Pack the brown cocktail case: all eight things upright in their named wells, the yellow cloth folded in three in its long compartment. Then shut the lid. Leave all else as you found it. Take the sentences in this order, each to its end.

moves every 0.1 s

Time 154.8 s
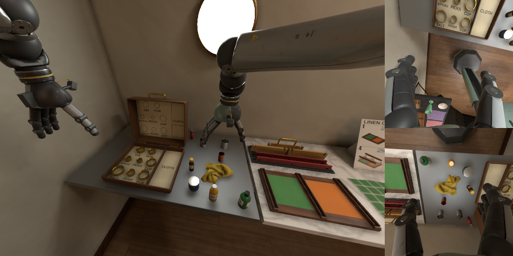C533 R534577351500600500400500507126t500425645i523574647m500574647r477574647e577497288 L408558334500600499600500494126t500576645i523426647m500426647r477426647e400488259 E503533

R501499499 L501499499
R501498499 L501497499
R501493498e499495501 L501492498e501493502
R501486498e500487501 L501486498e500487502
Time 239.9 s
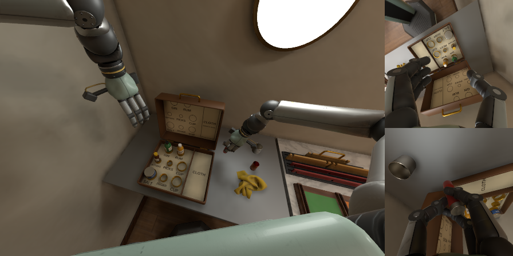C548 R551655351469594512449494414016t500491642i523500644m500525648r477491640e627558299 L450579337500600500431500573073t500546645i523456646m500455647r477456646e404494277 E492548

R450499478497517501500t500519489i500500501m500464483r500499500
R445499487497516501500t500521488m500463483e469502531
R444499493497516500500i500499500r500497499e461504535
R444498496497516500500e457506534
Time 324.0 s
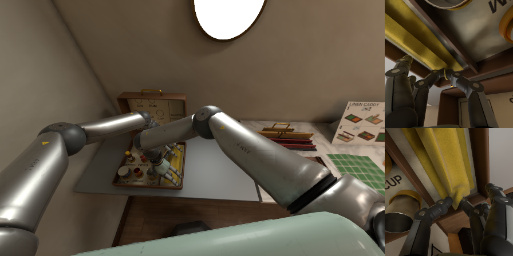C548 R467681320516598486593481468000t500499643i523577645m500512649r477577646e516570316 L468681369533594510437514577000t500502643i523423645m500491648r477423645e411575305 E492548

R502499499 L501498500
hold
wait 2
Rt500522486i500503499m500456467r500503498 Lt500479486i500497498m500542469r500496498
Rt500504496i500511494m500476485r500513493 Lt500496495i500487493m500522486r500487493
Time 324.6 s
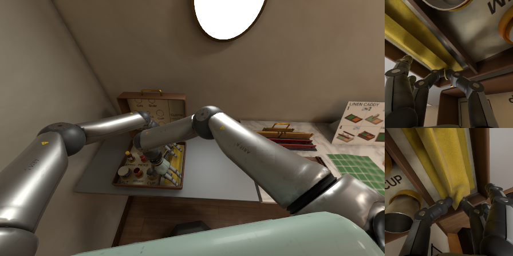C548 R467681320515598486593481468000t500499643i523578645m500512649r477578645e516570316 L468681369533594510437514577000t500502643i523422645m500490648r477422645e411575305 E492548

Rt500484501i500520488m500502495r500514492 Lt500516501i500480488m500496497r500483491
Rt500478502m500510497r500520487 Lt500521502i500483489m500487499r500482488
Rt500476502i500512492m500513498r500513491 Lt500523503i500487490m500485499r500487490
Rt500485501i500507494m500511501r500510492 Lt500514502i500492493m500489501r500491493
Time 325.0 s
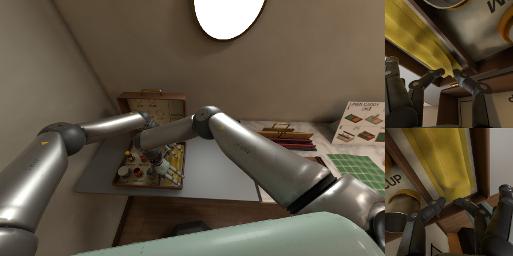C548 R467681320516598486593481468013t500485644i523596634m500516646r477596635e516570316 L468681369533594510437514577013t500516644i523404634m500485646r477405635e411575305 E492548

Rt500494501i500506495m500504501 Lt500505500m500496500
Ri500504497
Rt500501500r500503497 Lt500499500
hold
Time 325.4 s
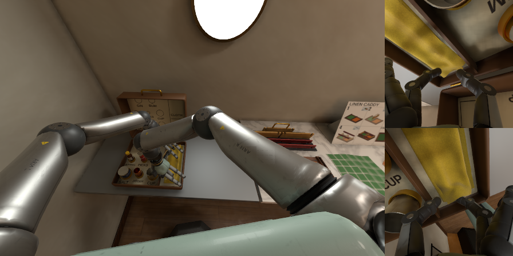C548 R467681320516598486593481468029t500475645i523603629m500523647r477600632e516570316 L468681369533594510437514577029t500524645i523398629m500478646r477397629e411575305 E492548

hold
hold
R499496499 L498496499
R494490499 L494490499
R492481500 L492480497
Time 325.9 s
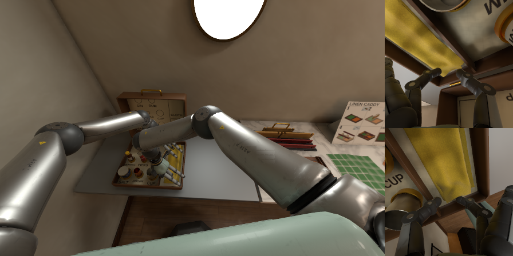C548 R466679320516598486593481468028t500476645i523603629m500522647r477600632e515569315 L467679369533594510437513577028t500524645i523398629m500478646r477397629e409574304 E492548

R494472499 L493472494
R497467498 L496467493
R500466499 L500466493
R501468500 L501468493
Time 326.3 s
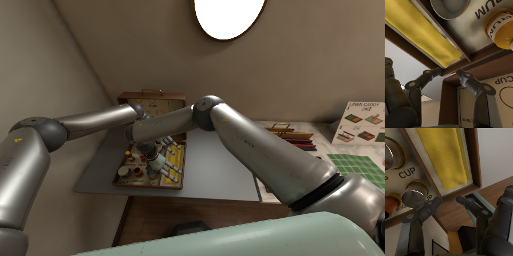C548 R464668320515598486593481468028t500476645i523603629m500522647r477600632e516560317 L465668368533594511437513577028t500524645i523398629m500478646r477397629e403567302 E492548

R501473500 L501473493
R501481499 L500481495500501500500
L500491497
R501498499
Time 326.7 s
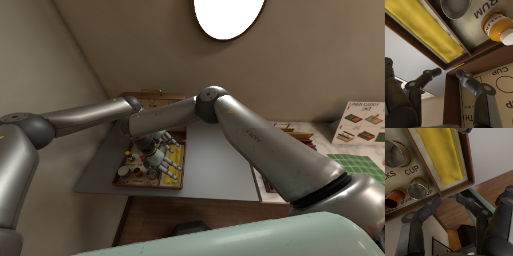C548 R464659320515598486593481468028t500476645i523603629m500522647r477600632e517556318 L464658366533594511438513577028t500524645i523398629m500478646r477397629e399563301 E492548

hold
hold
hold
hold
R503499499 L503499499
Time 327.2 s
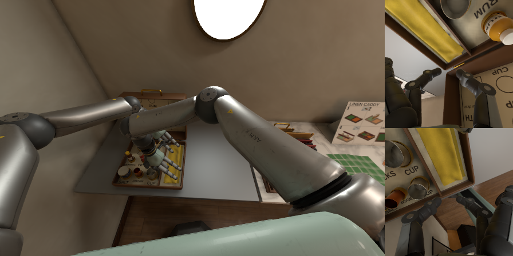C548 R464659320516598486593481468028t500476645i523603629m500522647r477600632e517556318 L464658366533594510438513577028t500524645i523398629m500478646r477397629e400563301 E492548

hold
hold
hold
R514497498501500501500 L500487499503503503500
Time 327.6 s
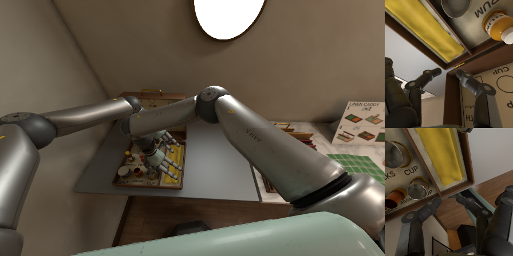C548 R464659320516598486593481468028t500476645i523603629m500522647r477600632e518555318 L465658366533594510438513577028t500524645i523398629m500478646r477397629e400563301 E492548

R527494497502500501500e527488515 L500473500506507507500
R541491495502500503500e540480518 L500459501509511509500e498469500
R551489493502500503500 L500451500512513511500e499462499
R554488494503500503500 L498446501514514511500
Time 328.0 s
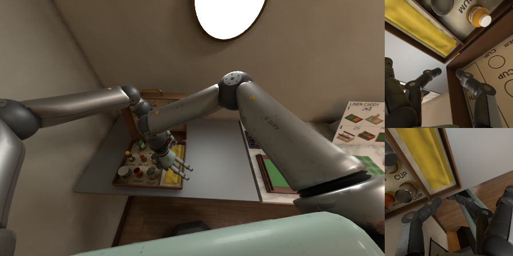C548 R480655319512599490593485467028t500476645i523603629m500522647r477600632e535548325 L464643367524595519449495586028t500524645i523398629m500478646r477397629e398551301 E492548

R554490494503500503500 L497449501514514510500
R552489495503500503500 L493448506515514509500
R550490494502500503500 L492449510515514508500
R548490495502500503500 L489451516515514507500
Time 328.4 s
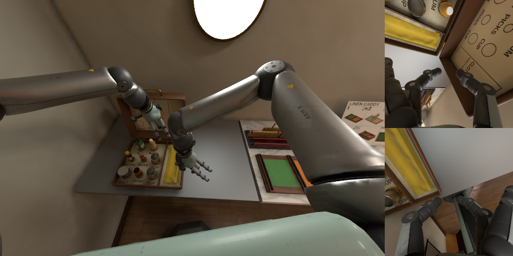C548 R502651317507600494594491467028t500476645i523603629m500522647r477600632e559544329 L460621370517592536471470591028t500524645i523398629m500478646r477397629e394538296 E492548

R547490495502500503500 L486455521515514506500e489482487
R543492495502500502500 L483460526514513504500e490486488
R538493496502500502500 L481463531514511503500e491492490
R531493496502500502500 L478468535513510502500e492497492
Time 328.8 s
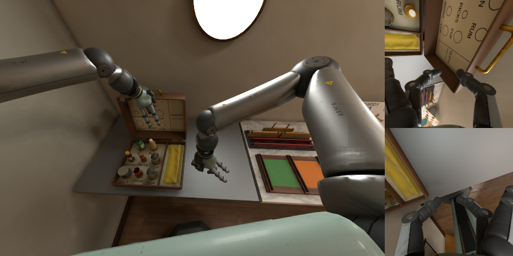C548 R519648315503600497594497467028t500476645i523603629m500522647r477600632e580541326 L453603382519584551490450586028t500524645i523398629m500478646r477397629e389532291 E492548

R528494497502500501500e533500490 L477472536512510501500e495499496
R524495497 L478477534510508501500
R520496497501500501500 L482481529509506500500
R516497498 L487485522507505500500
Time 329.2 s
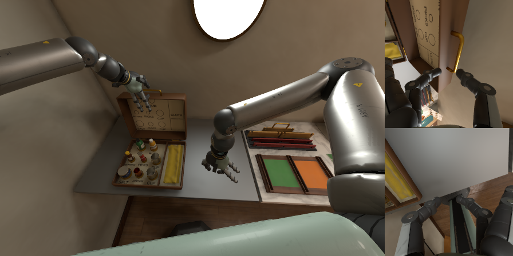C548 R530646314501600500594499466028t500476645i523603629m500522647r477600632e594540322 L444593397525576560502438578028t500524645i523398629m500478646r477397629e387531289 E492548

R511497498 L491489514505504500500
R505498499 L496494506
R501499499 L498498501
hold
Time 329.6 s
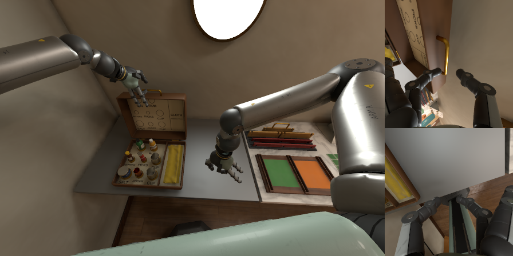C548 R533645314500600500594500467028t500476645i523603629m500522647r477600632e597540321 L442590402528573562504434575028t500524645i523398629m500478646r477397629e387532289 E492548

hold
hold
hold
hold
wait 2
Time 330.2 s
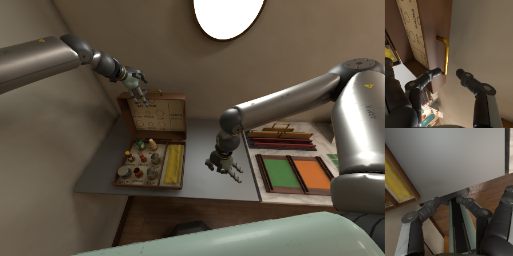C548 R533645314500600500594500467028t500476645i523603629m500522647r477600632e597540321 L442590402528573562504434575028t500524645i523398629m500478646r477397629e387532289 E492548

L502506503t500497500m500503500
L504513508t500495500m500504500
L505518511t500495500m500504500
L504518511t500495500m500504500
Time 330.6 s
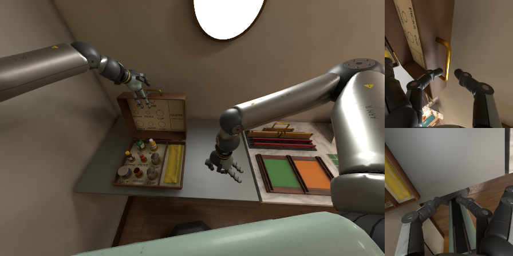C548 R533645314500600500594500467028t500476645i523603629m500522647r477600632e597540321 L443596406528573562504435576020t500519645i523398629m500481646r477397629e389534292 E492548

L504515509t500495500m500504500
L503512506t500495500m500504500
L502506502t500495500m500504500
Lt500495500m500504500
